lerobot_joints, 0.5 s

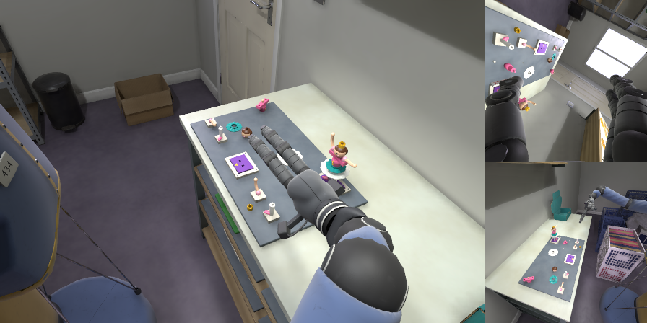R joints 56 65 -40 113 -55 41 37, 681 -208 282, 0 94 -33, -44 30 85, 152, tips 0 -92 177, 15 90 178, -15 90 178. Torso joints 601. Camera 442 -633 764, 24 68 -69, 95 -33 1
{"j1.pos": 56.2, "j2.pos": 65.5, "j3.pos": -39.8, "j4.pos": 113.0, "j5.pos": -54.6, "j6.pos": 41.4, "j7.pos": 37.2, "grip.pos": 100, "thumb_x.pos": 0.0, "thumb_y.pos": -91.8, "thumb_z.pos": 176.7, "index_x.pos": 15.2, "index_y.pos": 90.2, "index_z.pos": 178.2, "middle_x.pos": -15.2, "middle_y.pos": 90.2, "middle_z.pos": 178.2, "t1.pos": 600.8}

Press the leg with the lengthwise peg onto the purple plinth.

{"j1.pos": 66.4, "j2.pos": 55.7, "j3.pos": -51.0, "j4.pos": 111.0, "j5.pos": -51.8, "j6.pos": 41.4, "j7.pos": 37.1, "grip.pos": 100, "thumb_x.pos": 0.0, "thumb_y.pos": -91.7, "thumb_z.pos": 176.7, "index_x.pos": 15.2, "index_y.pos": 90.1, "index_z.pos": 178.2, "middle_x.pos": -15.2, "middle_y.pos": 90.1, "middle_z.pos": 178.2, "t1.pos": 600.4}
